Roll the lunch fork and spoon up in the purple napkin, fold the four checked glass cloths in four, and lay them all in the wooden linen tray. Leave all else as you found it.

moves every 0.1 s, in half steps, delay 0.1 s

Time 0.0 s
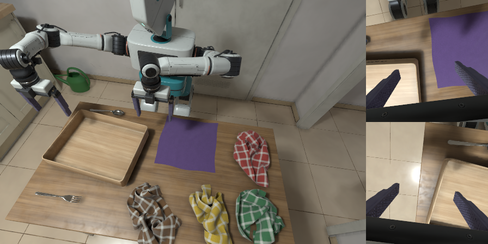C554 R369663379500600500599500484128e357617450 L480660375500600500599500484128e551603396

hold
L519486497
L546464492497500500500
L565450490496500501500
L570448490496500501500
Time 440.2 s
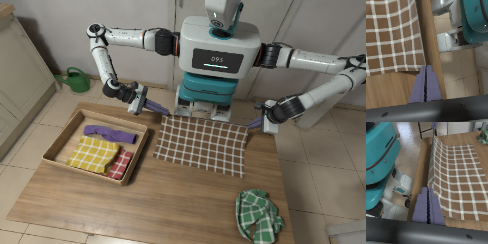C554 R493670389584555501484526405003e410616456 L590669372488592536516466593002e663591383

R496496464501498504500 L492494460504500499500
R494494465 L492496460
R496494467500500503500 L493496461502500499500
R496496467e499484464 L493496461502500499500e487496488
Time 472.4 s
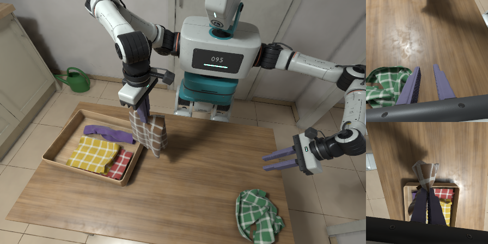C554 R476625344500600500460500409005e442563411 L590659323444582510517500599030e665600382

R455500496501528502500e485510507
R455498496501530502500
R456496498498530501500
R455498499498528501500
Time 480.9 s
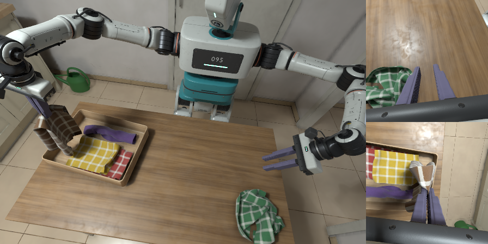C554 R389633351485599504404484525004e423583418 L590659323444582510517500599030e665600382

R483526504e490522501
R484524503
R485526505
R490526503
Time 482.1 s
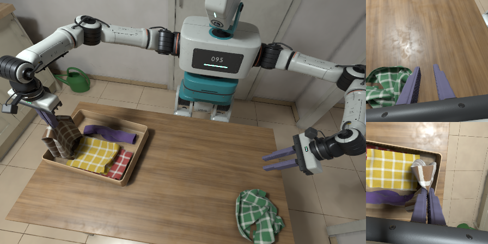C554 R389649351485599504404485524004e418591420 L590659323444582510517500599030e665600382

R526512494
R526512494501500502500
R525514492501500504500
R525514492501500504500
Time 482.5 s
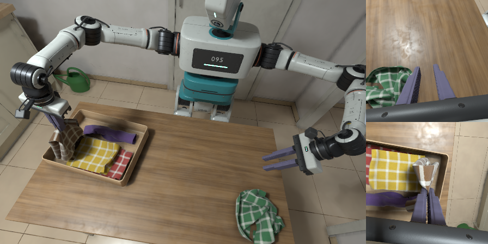C554 R394651350484599504404483524004e418591420 L590659323444582510517500599030e665600382

R526514494501502504500e499510493
R526514494502502506500
R525514495502500506500
R523514493501500504500
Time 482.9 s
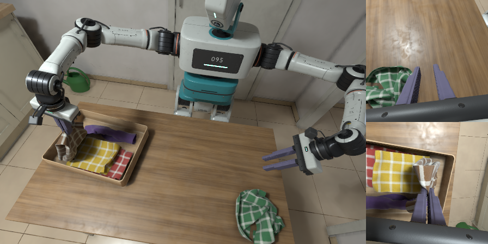C554 R400655348479598506406478525004e419593419 L590659323444582510517500599030e665600382

R523516493501500504500
R523518493502500506500
R522518495501500507500
R520520496501500507500
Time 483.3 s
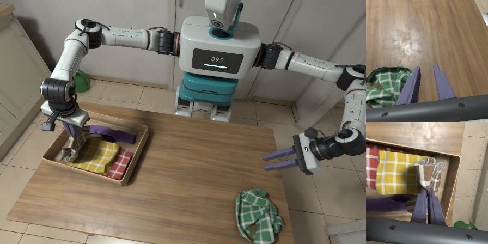C554 R405658347475597507406475524004e419593417 L590659323444582510517500599030e665600382

R520520496502500506500
R519520494504500507500
R520520493502500509500
R519518494501500507500
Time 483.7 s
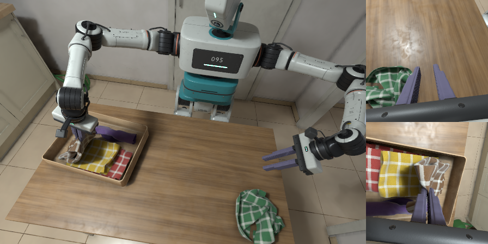C554 R410663346469595509408468524004e421593413 L590659323444582510517500599030e665600382

R512510498
hold
R500500500
hold
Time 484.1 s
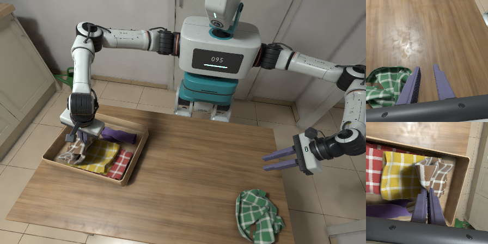C554 R412665345467594509409466524004e421593413 L590659323444582510517500599030e665600382

hold
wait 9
R509508498502500506500
R516516494502500512500
R519520494503500513500
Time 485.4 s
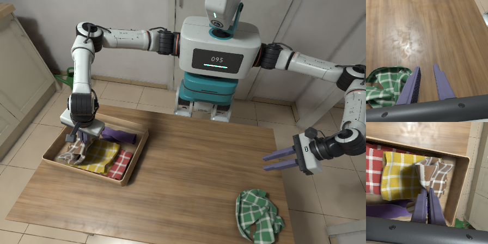C554 R413666345464593510410463523004e423593410 L590659323444582510517500599030e665600382

R520520496503500513500
R520518496503500513500e510514475
R519518494503500513500
R519518494505500512500
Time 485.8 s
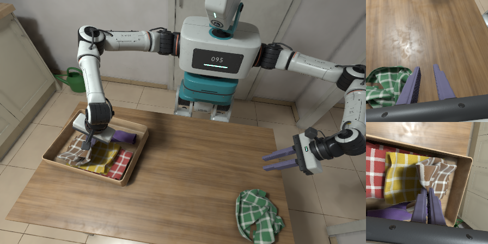C554 R418671344455589512414454522004e425595405 L590659323444582510517500599030e665600382

R519518494503500510500
R517518496502500512500
R517518496502500512500
R520520496502500512500
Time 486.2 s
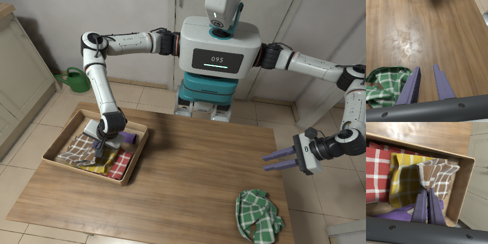C554 R422675343447584514419446521004e430596399 L590659323444582510517500599030e665600382

R519520494503500510500
R519518494505500512500
R517518496503500513500
R517518496502500512500
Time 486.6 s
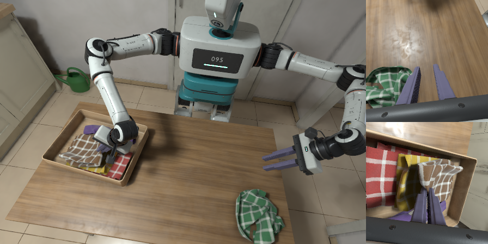C554 R426679342440579516424438520004e435598392 L590659323444582510517500599030e665600382

R519518494503500510500
R520518496503500510500
R520518496502500512500
R522518495502500512500
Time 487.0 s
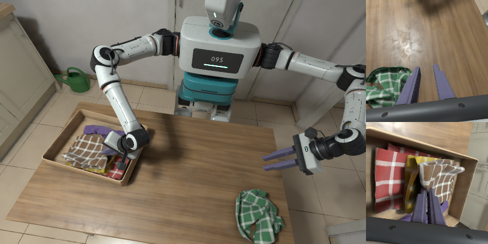C554 R430683341434573518429432518004e441601386 L590659323444582510517500599030e665600382

R519516494502500512500
R510510497
R503502497501498502500
R500500500
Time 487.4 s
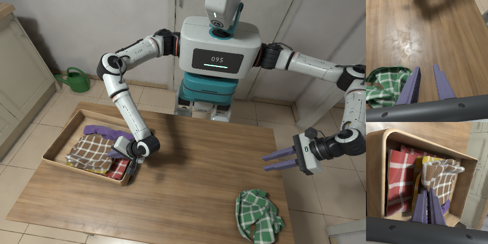C554 R433686340429568518434427517004e446604383 L590659323444582510517500599030e665600382

hold
R500500500500500500514
hold
hold
hold
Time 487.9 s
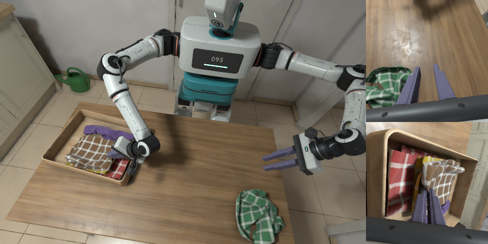C554 R433686340429568518434427517004e446604383 L590659323444582510517500599030e665600382

hold
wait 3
R500498500
R509490498
R519482494
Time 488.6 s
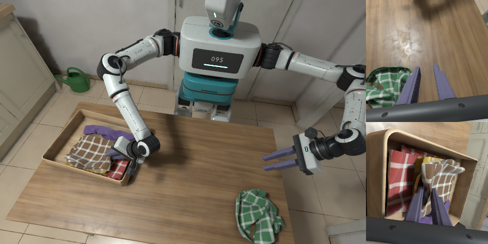C554 R433685340429568518434427517018e446603383 L590659323444582510517500599030e665600382

R525478492
R523474493
R512468495497502490500
R499464498493502477500
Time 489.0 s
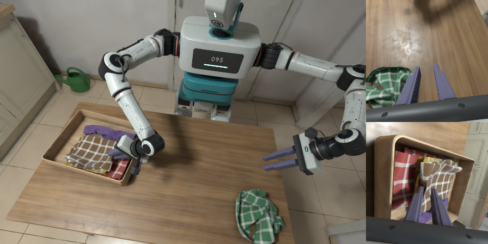C554 R438680338430569518433428517018e447600383 L590659323444582510517500599030e665600382

R487464500494500471500
R481470503494500471500
R477478504491500471500
R470484507491500471500
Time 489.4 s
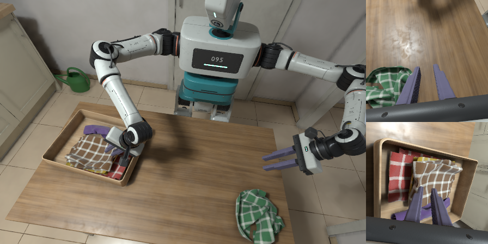C554 R435673338447583514419445521018e435595394 L590659323443582510517500599030e665600382

R464488510493500470500
R459490511493500470500
R457492511494500471500
R457494511494500471500
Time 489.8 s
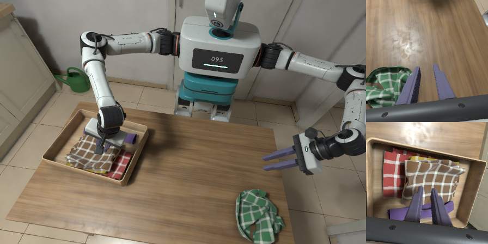C554 R427670340467594509409466523018e424597406 L590659323443582510517500599030e665600382

R458494512491500471500
R458492512491500471500
R455492512494500471500
R461494510492500472500
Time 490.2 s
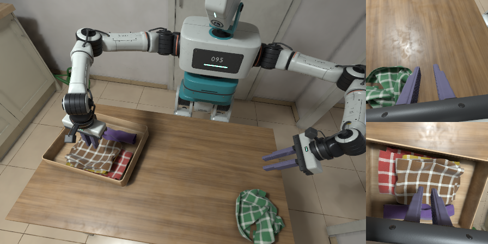C554 R417668343490599503404489525018e418600417 L590659323443582510517500599030e665600382

R477496507494502484500
R491498502
hold
hold
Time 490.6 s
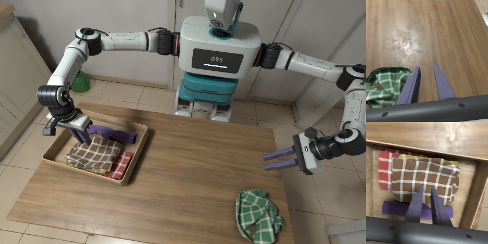C554 R413668344500600500403500525018e416601419 L590659323444582510517500599030e665600382

R492508499
R484516500
R482520500502500499500
R480518498
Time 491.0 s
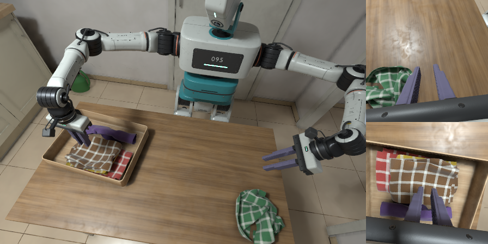C554 R411670344500600500403500525018e416602419 L590659323444582510517500599030e665600382

R482518497
R482518497498500501503
R480518498e500500494
R482518500
